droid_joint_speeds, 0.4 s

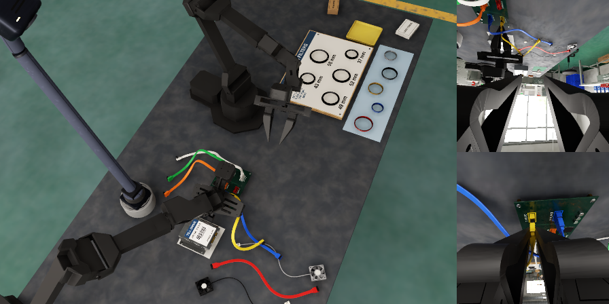R joints 69 45 62 22 46 -40, 236 145 44, -8 54 -84, -99 -14 0, 5. L joints 5 -28 132 57 65 -91, 306 292 231, 22 -79 -58, 97 26 1, 29. Camera 643 -285 1234, -35 40 -85, 82 57 -7

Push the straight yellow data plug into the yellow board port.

[0.00, 0.01, -0.02, -0.01, 0.02, 0.02, 1.00, 0.00, 0.00, 0.00, 0.00, 0.00, 0.00, 0.56]
